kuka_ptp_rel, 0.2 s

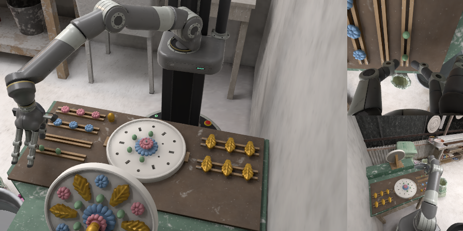R joints 45 61 8 53 -30 79 -57, 613 -480 853, 0 1 -100, 100 -5 0, 30, tips 0 -27 176, 30 124 157, 0 26 178, -30 125 157. Torso joints 714. Camera 1484 138 1959, -70 -8 -70, -16 99 4

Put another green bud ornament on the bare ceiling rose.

PTP_REL {A1 -0.08, A2 0.35, A3 -0.01, A4 0.01, A5 0.10, A6 -0.43, A7 0.25}
GRIP(30.3)
